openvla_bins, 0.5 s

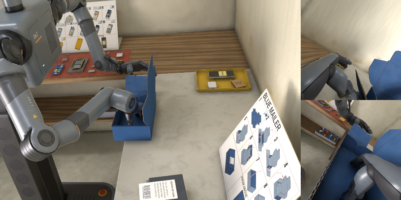R -61 99 1435, 11 82 56, 30 -57 77, 96, tips 17 -13 122, 29 106 123, 6 107 125, -18 107 121. L -38 -115 1612, 44 65 -62, -87 48 -12, 96, tips 17 13 122, 29 -106 123, 6 -107 125, -18 -107 121. Base. Camera 1686, -10 -83 -55

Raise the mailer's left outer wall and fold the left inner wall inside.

128 128 128 128 128 128 255 128 128 128 128 128 128 128 128 127 128 128 128 136 139 93 127 145 196 255 129 127 128 128 128 128 128 128 128 128 128 128 128 128 128
